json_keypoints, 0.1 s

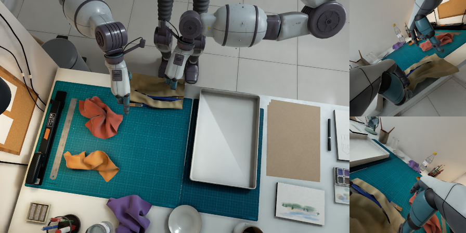R 572 -152 82, 0 0 -100, 99 13 0, 85, tips 21 -14 152, 22 129 153, 8 54 95. L 466 12 47, 3 -7 -100, -99 11 -3, 0, tips 22 -50 151, 29 -69 154, 6 -69 153. Base. Camera 924 78 1038, -29 -3 -96, -14 99 1
{"right": {"points": [572.1, -152.4, 202.0, 519.9, -159.4, 82.0, 624.1, -145.4, 81.9], "thumb": [21.0, -13.9, 151.8], "index": [21.6, 128.9, 152.7], "middle": [8.4, 54.2, 94.9]}, "left": {"points": [462.9, 19.8, 166.6, 456.2, 12.9, 46.6, 476.1, 10.7, 47.3], "thumb": [21.5, -50.2, 151.2], "index": [29.4, -69.3, 153.5], "middle": [5.9, -69.4, 153.4]}, "base": [0.0, 0.0, 0.000]}

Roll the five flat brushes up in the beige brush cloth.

{"right": {"points": [572.7, -152.4, 201.0, 520.6, -159.4, 81.0, 624.5, -145.4, 80.9], "thumb": [20.8, -13.5, 152.1], "index": [21.4, 127.2, 154.0], "middle": [8.1, 54.6, 93.1]}, "left": {"points": [462.8, 19.8, 166.7, 456.1, 12.9, 46.6, 476.0, 10.7, 47.3], "thumb": [22.9, -55.5, 149.4], "index": [29.9, -64.7, 152.2], "middle": [5.9, -68.8, 153.1]}, "base": [0.1, 0.2, 0.000]}
